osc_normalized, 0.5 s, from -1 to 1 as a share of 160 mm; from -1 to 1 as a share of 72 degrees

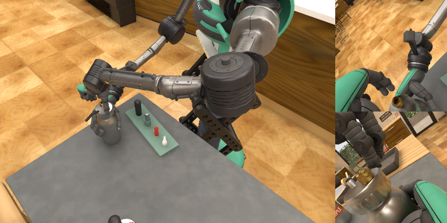R 460 201 92, -29 92 -26, 95 30 1, 49, tips 16 13 123, 21 76 125, 5 78 125, -13 83 121, -27 87 109. L 468 182 203, 0 1 -100, -40 91 1, 68, tips 15 -5 125, 24 -88 126, 7 -88 126, -10 -40 66, -21 -39 60. Base. Camera 355 781 794, -12 -66 -74, -98 18 1

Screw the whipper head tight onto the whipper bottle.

[0.000, 0.000, 0.000, 0.000, 0.000, 0.000, 0.29, 0.000, 0.000, 0.000, 0.000, 0.000, 0.000, 0.000, 0.000, 0.000, 0.000, 0.000, 0.000, 0.000, 0.000, 0.000, -0.009, -0.008, -0.001, -0.005, -0.001, 0.493, -0.42, 0.000, 0.000, 0.000, 0.000, 0.000, 0.000, 0.000, 0.000, 0.000, 0.000, 0.000, 0.000, 0.000, 0.000, 0.000, 0.000, 0.000, 0.000]
